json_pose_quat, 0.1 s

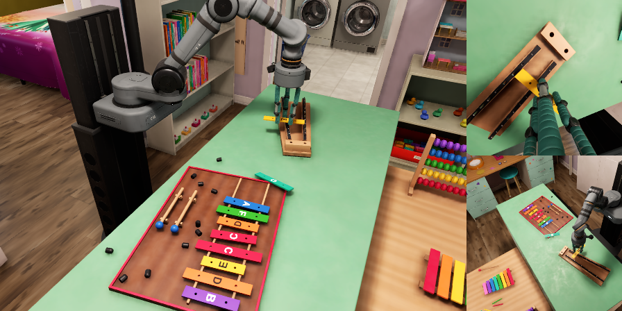R 565 206 78, 0 0 -100, 29 -96 0, 37. Base. Camera 877 -822 665, -36 73 -58, 89 46 2
{"arm": {"position": [0.565, 0.206, 0.078], "rotation": [0.001, 0.989, 0.147, 0.000], "gripper": 0.037}, "base": [0.000, 0.000, 0.000]}

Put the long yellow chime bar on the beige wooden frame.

{"arm": {"position": [0.559, 0.259, 0.080], "rotation": [0.000, 0.987, 0.158, 0.003], "gripper": 0.031}}
